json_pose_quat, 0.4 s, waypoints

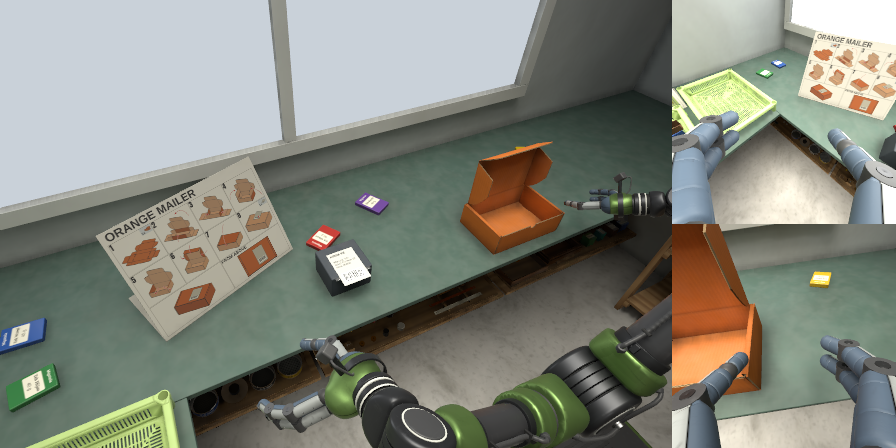R 533 -173 912, 85 -6 -52, -7 -100 0, 79, tips 0 -49 146, 12 48 147, -12 48 147. L 295 834 1102, 65 58 -49, 65 -76 -3, 98, tips 0 58 146, 12 -57 147, -12 -57 147. Base. Camera 7 896 1685, 66 -31 -68, -43 -90 0
{"right": {"position": [0.533, -0.173, 0.912], "rotation": [0.015, 0.872, -0.032, 0.488], "gripper": 0.079, "thumb": [0.000, -0.049, 0.146], "index": [0.012, 0.048, 0.147], "middle": [-0.012, 0.048, 0.147]}, "left": {"position": [0.295, 0.834, 1.102], "rotation": [0.186, -0.812, -0.293, -0.468], "gripper": 0.098, "thumb": [0.000, 0.058, 0.146], "index": [0.012, -0.057, 0.147], "middle": [-0.012, -0.057, 0.147]}, "base": [0.000, 0.000, 0.000]}

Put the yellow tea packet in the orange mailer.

{"right": {"position": [0.594, -0.215, 0.859], "rotation": [0.018, 0.872, -0.034, 0.488], "gripper": 0.080}, "left": {"position": [0.296, 0.833, 1.102], "gripper": 0.099, "index": [0.012, -0.058, 0.146], "middle": [-0.012, -0.058, 0.147]}}
